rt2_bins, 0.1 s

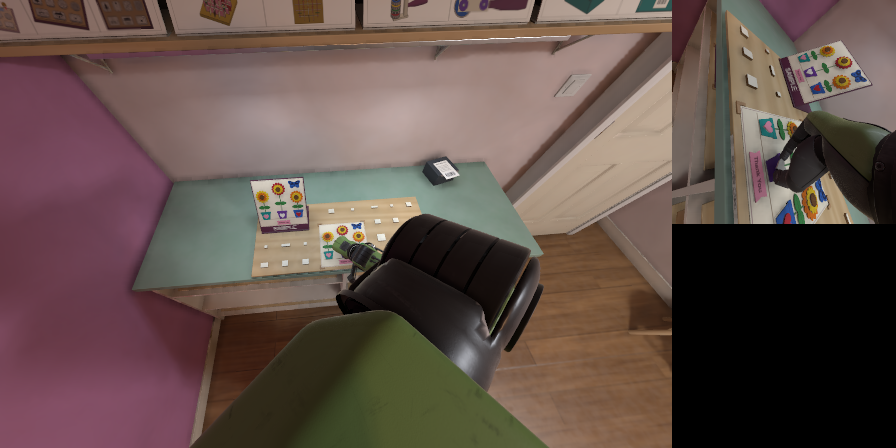R 346 -359 33, 7 -31 -95, 99 10 4, 7, tips 14 31 124, 15 62 125, 7 44 68, -10 41 61. Base. Head -46 57. Camera 98 -50 867, 37 -39 -84, -72 -69 0

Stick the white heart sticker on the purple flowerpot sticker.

0 128 128 127 128 128 128 242 128 127 128 128 129 128 128 128 128 128 128 128 128 128 128 128 128
